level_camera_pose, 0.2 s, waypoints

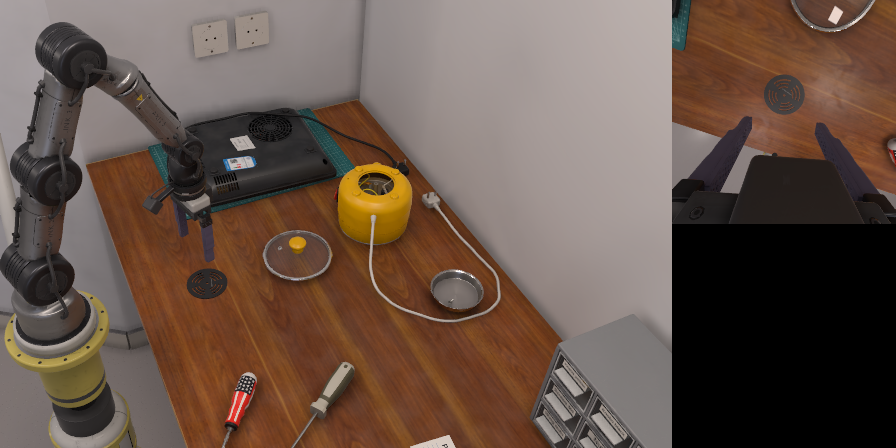R -240 1053 1055, 1 100 0, 66 0 -75, 80. Camera 1934, 2 69 73, 100 -3 0
R440763514501600500566500425080

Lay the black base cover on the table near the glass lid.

R441753515500600500566500425080
